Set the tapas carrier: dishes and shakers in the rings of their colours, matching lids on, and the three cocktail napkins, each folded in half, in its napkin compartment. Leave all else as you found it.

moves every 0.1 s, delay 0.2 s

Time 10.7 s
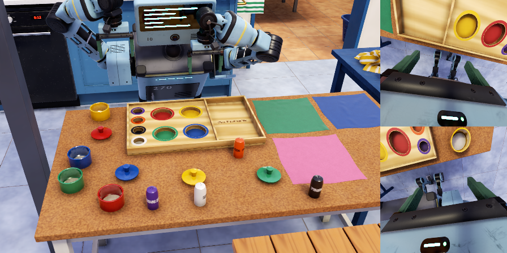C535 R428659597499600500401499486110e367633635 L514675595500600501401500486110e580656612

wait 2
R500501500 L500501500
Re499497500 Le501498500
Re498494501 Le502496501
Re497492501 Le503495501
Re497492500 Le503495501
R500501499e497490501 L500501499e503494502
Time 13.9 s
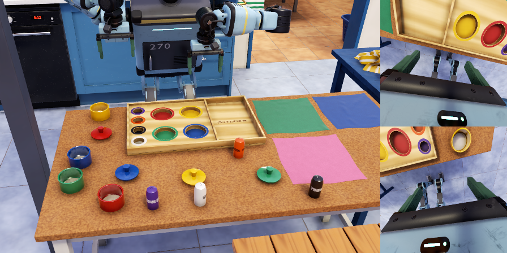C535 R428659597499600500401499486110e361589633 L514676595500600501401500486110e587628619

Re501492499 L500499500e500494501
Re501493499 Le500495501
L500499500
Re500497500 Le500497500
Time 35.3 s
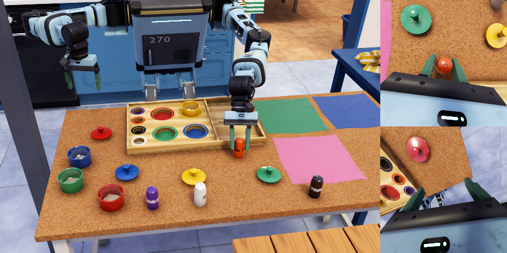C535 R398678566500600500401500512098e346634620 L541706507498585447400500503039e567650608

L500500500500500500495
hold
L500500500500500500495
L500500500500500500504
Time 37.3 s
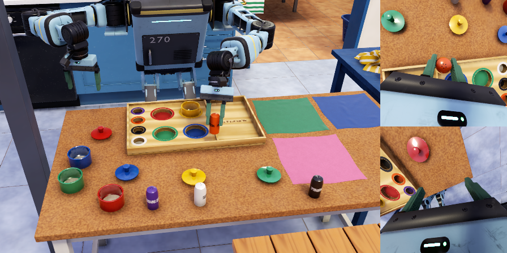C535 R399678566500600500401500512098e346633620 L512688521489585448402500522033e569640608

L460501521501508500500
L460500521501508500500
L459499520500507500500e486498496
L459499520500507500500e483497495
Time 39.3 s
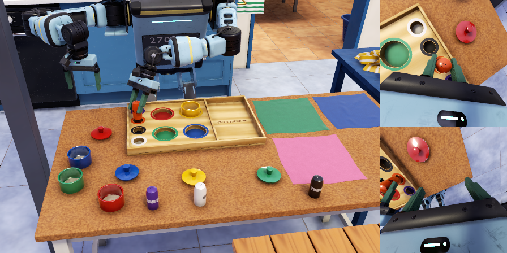C535 R399678566500600500401500512098e346633620 L446696555468585458420500560033e537645603

L501500500
L501502500
L500503501
L500503501
L500503501
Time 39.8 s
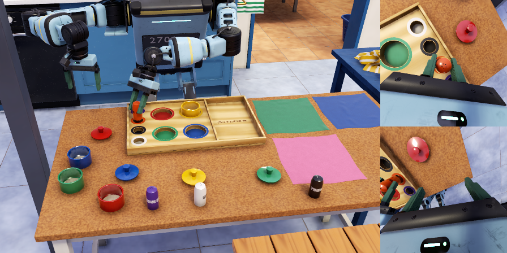C535 R399678566500600500401500512098e346633620 L447697555468585458420500560033e537645603

L500503501
L500503501
L500504500
L500505500
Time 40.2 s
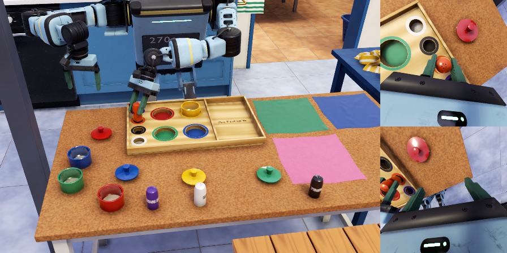C535 R399678566500600500401500512098e346633620 L447699555468585458420500560033e537646603

L500505500
L500504500
L500504500
L500504500
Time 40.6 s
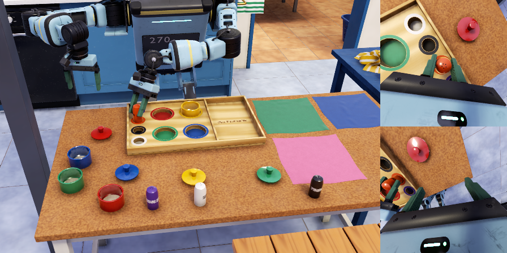C535 R399678566500600500401500512098e346633620 L446701555468585458420500560033e537647603

L500504500
L500505500
L500505500
L500505500
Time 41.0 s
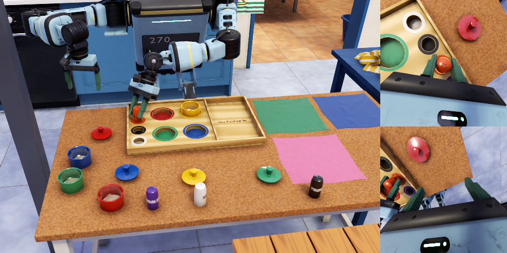C535 R399678566500600500401500512098e346633620 L446703555468585458420500560033e537648603

L500504500
L500500500
hold
hold
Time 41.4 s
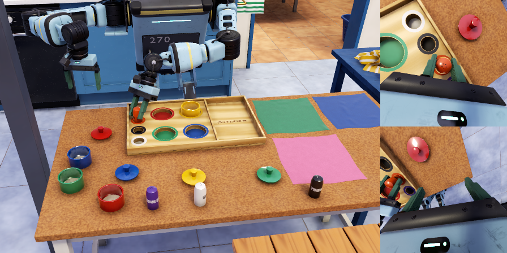C535 R399678566500600500401500512098e346633620 L446703555468585457420500560033e537649603

hold
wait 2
L500500500500500500519
hold
hold
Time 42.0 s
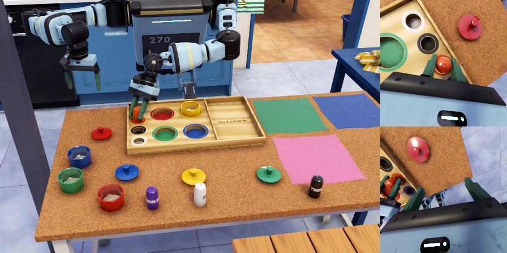C535 R399678566500600500401500512098e346633620 L446703555468585458420500560034e537649603

hold
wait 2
L501496501
L502491502
L503484503
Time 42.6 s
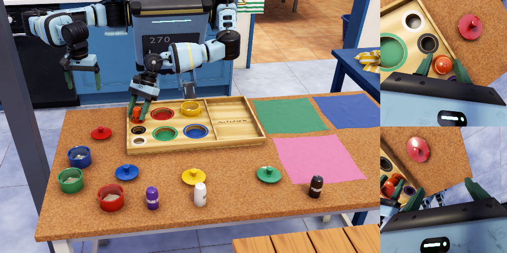C535 R399678566500600500401500512098e346633620 L446703555468585458420500560052e537649603

L504477505500500500503
L508468506
L515464506500499500500e515478499
L525469502501496500500e522479501
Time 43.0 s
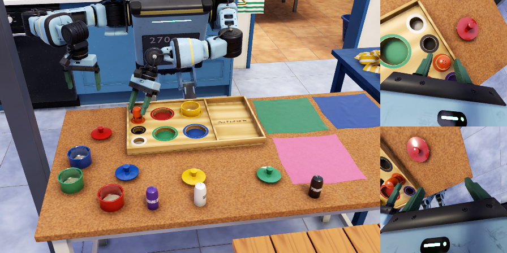C535 R398678566500600500401500512098e346633620 L449693557468585458420500560055e541644603

L535478498502492500504
L541488494502490499500
L544495492502489499500
L544497491502489500500
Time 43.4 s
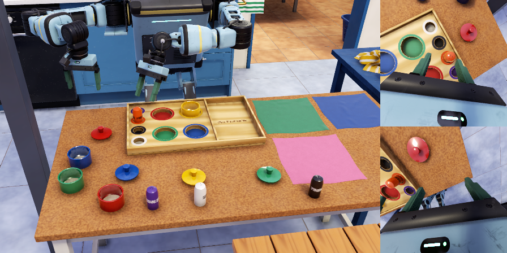C535 R399678566500600500401500512098e346633620 L461683557472585456415499553059e552637604

L544497491502490500500e528495507
L545498491502490499500
L545497491501489499504
L544497491501489499500
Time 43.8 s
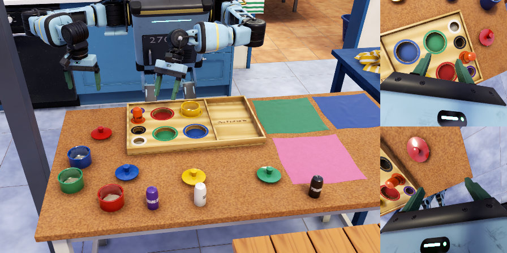C535 R399678566500600500401500512098e346633620 L480681553480587455408498539059e565636607

L544497491502490499505
L544497491502490500500e525496512
L544497491502490500500e523495512
L544497491501490499500e520497511
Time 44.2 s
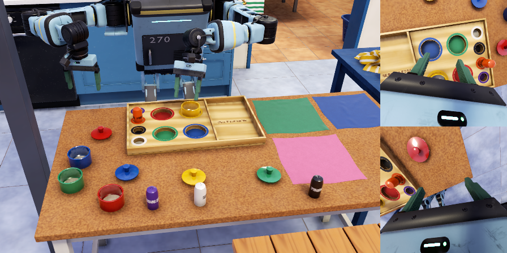C535 R399678566500600500401500512098e346633620 L500680549488588454403499524065e576635612

L544497492502489499500e520498512
L545497492502489499500e517498511
L544496491501490500504e516498511
L545498492501490500500e516500511
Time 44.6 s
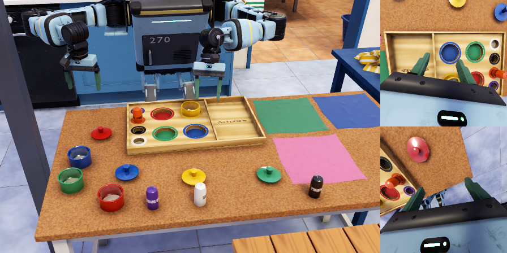C535 R398678566500600500401500512098e346633620 L519679545496589455400499507065e585634617

L543498493502490499500e514500510
L537497493502491499500e510499508
L528497494501493500500e507497506
L519499496500495500500
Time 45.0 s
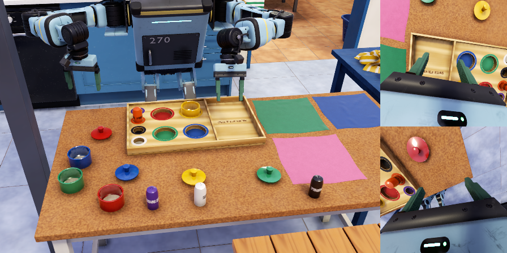C535 R399678566500600500401500512098e346633620 L538678542503590457400500493069e591634621

L511500498500497499500
L505499499
hold
hold
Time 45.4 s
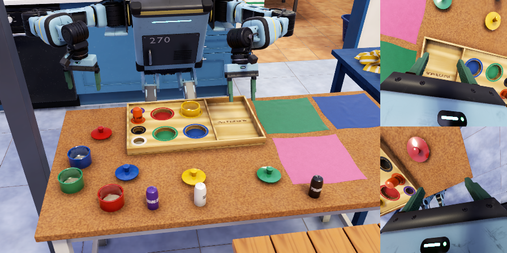C535 R399678566500600500401500512098e346633620 L546677540506591458401500486069e592633622

hold
L500500500 B506503500
B517508500
B528514500
L503504497501500501500 B538519500
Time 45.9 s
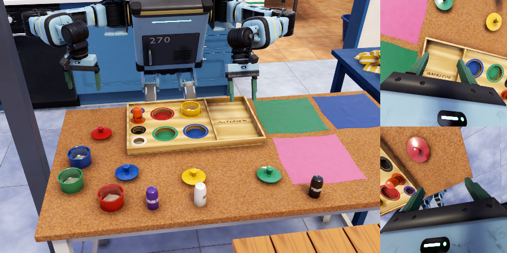C535 R400677564500600499401501512098e348633617 L547676538507590458401501486069e594633620

L502502498 B547522501
B552525501
B555527500
B556527500
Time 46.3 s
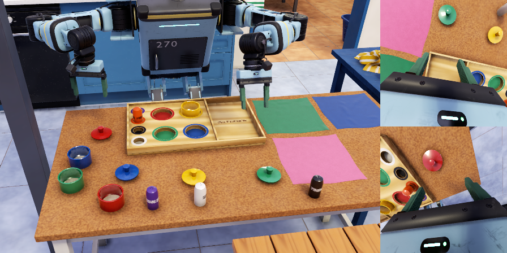C535 R411678548500600499401500512098e360633599 L558677523506591458401500486069e606633602

B554526500
B549524500
B542521500
B534516501
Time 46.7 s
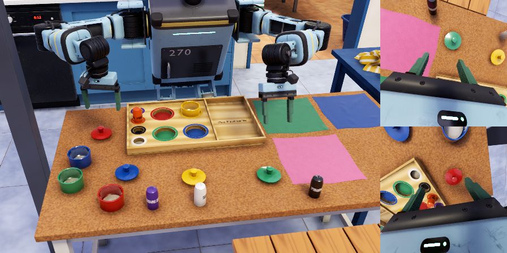C535 R428678522500600500401500512098e375633577 L575677497506591459401500486069e621633580

L499499502 B523511501
B512505500
hold
hold
